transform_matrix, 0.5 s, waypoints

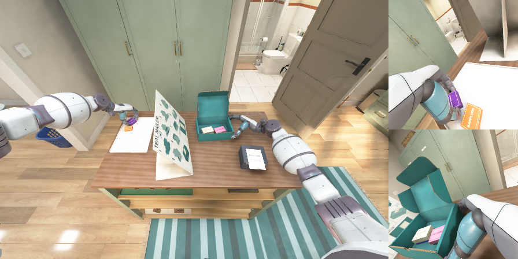R 740 -228 886, -7 86 -50, 100 8 -1, 119, tips 21 -21 147, 30 142 146, 6 141 148. L 816 438 876, 2 -1 -100, -84 54 -2, 46, tips 22 -26 153, 30 -92 155, 5 -93 154. Base. Head 0 47. Camera 109 0 1547, 68 0 -73, 0 -100 0
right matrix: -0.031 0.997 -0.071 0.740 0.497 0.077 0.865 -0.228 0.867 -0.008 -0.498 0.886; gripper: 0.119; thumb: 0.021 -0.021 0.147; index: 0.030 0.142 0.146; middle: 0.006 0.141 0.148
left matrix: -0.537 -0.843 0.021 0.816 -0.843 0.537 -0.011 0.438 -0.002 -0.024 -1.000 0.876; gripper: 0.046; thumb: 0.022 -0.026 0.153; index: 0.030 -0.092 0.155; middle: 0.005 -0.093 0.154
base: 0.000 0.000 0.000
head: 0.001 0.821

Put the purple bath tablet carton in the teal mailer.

right matrix: -0.030 0.997 -0.072 0.740 0.498 0.077 0.864 -0.228 0.867 -0.010 -0.499 0.886; thumb: 0.021 -0.012 0.150; index: 0.030 0.138 0.148; middle: 0.005 0.137 0.149
left matrix: -0.538 -0.843 0.021 0.816 -0.843 0.537 -0.011 0.438 -0.002 -0.024 -1.000 0.895; gripper: 0.031; thumb: 0.022 -0.037 0.151; index: 0.030 -0.083 0.154; middle: 0.005 -0.090 0.153
